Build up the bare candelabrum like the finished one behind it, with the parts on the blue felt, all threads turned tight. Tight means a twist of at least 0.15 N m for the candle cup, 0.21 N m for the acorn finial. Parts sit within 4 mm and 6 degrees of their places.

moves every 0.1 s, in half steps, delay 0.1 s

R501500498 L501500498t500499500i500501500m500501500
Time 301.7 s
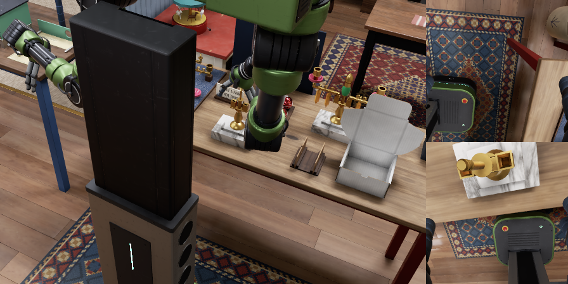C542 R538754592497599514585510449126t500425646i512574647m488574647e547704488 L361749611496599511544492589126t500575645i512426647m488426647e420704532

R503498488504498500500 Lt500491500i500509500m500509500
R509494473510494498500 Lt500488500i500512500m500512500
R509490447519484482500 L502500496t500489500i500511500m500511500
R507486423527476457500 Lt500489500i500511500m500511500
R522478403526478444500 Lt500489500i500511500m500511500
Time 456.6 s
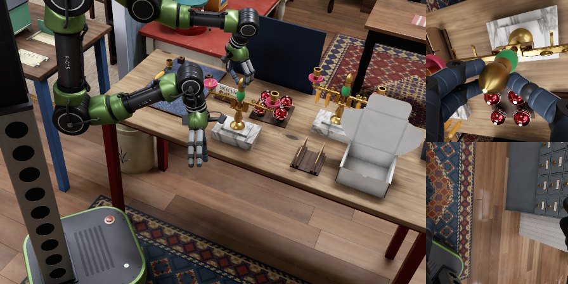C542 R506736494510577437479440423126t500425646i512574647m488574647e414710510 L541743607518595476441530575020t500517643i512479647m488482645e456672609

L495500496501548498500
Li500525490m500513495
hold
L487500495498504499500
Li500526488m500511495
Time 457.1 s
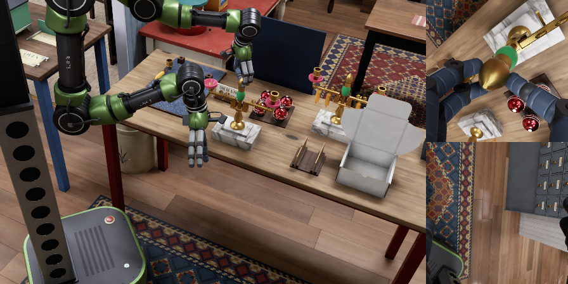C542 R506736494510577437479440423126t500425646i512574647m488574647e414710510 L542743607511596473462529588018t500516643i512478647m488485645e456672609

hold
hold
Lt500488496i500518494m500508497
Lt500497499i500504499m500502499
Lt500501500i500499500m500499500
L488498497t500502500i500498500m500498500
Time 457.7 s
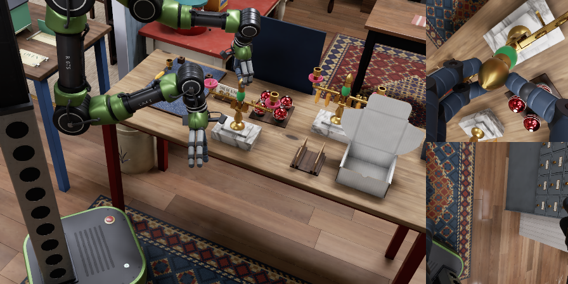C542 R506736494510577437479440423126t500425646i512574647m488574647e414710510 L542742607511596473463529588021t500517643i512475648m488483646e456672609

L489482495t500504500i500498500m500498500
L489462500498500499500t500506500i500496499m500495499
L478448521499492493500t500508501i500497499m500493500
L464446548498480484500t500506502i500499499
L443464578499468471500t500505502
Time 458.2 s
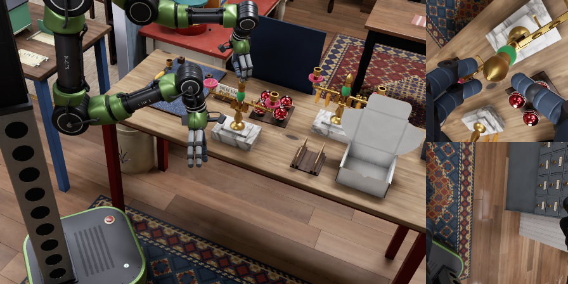C542 R505736494510577438479440423126t500425646i512574647m488574647e414710510 L539734610516595473461531587035t500525644i512472647m488475646e450679610

L427482599499458461500m500498501
L411502616499450461500
L404514624498444464500
L404528629497442477500
L408536630494440489500
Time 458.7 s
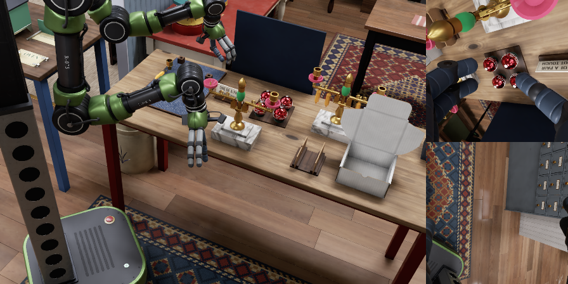C542 R505735494510577437479440423126t500425646i512574647m488574647e414710510 L522734635548587485442544568038t500528645i512472647m488473647e423700618

L410544629492440499500
L413548628490438502500
L414554626490438504500
L413556624490436504500
L413560624490436504500
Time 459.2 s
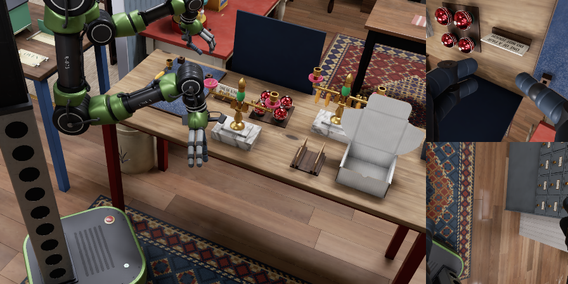C542 R506736494510577437479440423126t500425646i512574647m488574647e414710510 L504744663550586502418547531038t500528645i512472647m488473647e411704624

L413562622488436503500
L415566623488436503500
L416568621490436504500
L419568620488438508500
L420568620484442513500
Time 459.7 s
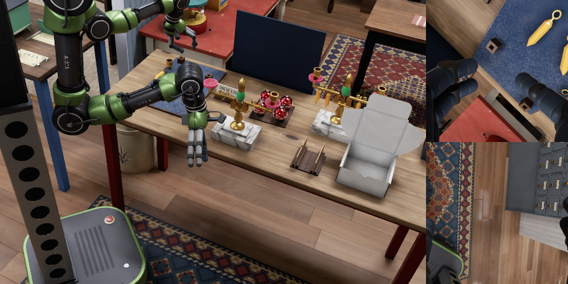C542 R505735494510577437479440423126t500425646i512574647m488574647e414710510 L485758690543589517412545485038t500528645i512472647m488473647e408704632

L425564614480448516500
L431558605480454517500
L440548590485462515500
L449538574489470511500
L460528553493478506500
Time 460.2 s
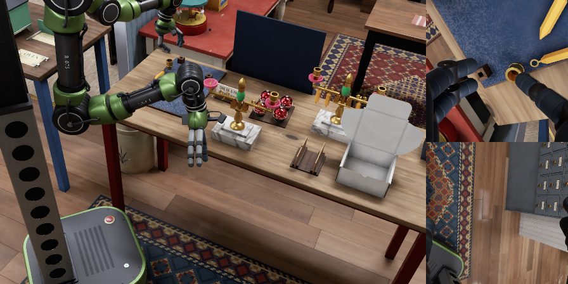C542 R505735494510577437479440423126t500425646i512574647m488574647e414710510 L471771713527595516419532451038t500528645i512472647m488473647e413696649

L472516536497484503500
L483508519
hold
L497502501
hold
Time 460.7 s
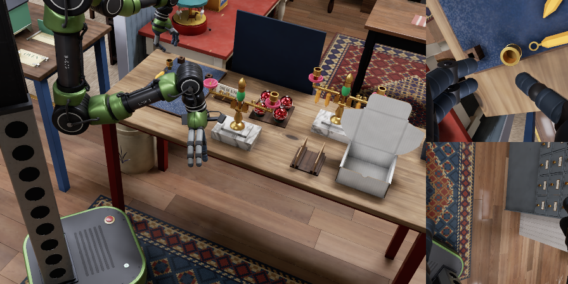C542 R505735494510577437479440423126t500425646i512574647m488574647e414710510 L467773718525595517422530445038t500528645i512472647m488473647e414693653

hold
hold
hold
L502500496
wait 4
R498508499e504508500 L499508497e502506501
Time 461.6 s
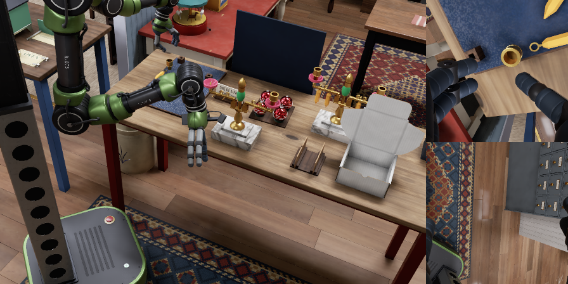C542 R505735494510577437479440423126t500425646i512574647m488574647e414710510 L467773718525595517422530445038t500528645i512472647m488473647e414693653

R498524499e504522500 L499522497e502520501
R498542499e504538500 L499540497e504536502
R499556497e502548501 L498554499e503544503
R499560497e502550501 L500558500e503548503
R499554497e504552500 L500552500e502550501
